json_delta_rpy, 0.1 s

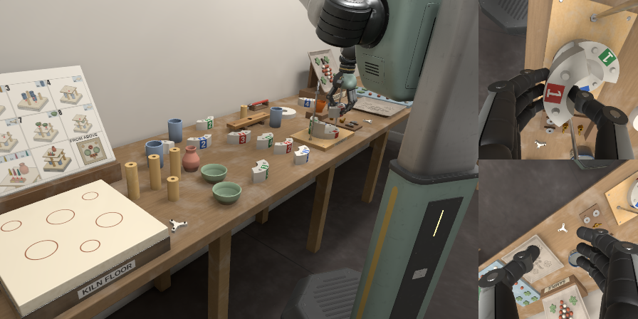R 502 -370 352, 0 0 -100, 0 100 0, 49, tips 0 -35 144, 23 33 146, 0 33 146, -23 33 146. L 423 -49 141, 0 2 -100, 79 61 1, 26, tips 0 21 144, 23 -19 146, 0 -23 146, -23 -20 145. Base. Camera -717 753 536, 85 -29 -44, -30 -95 5

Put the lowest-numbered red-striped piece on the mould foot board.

{"right": {"grip": 0.40}, "left": {"position": {"x": 0.1, "y": 0.1, "z": -3.7}, "grip": 0.09}}
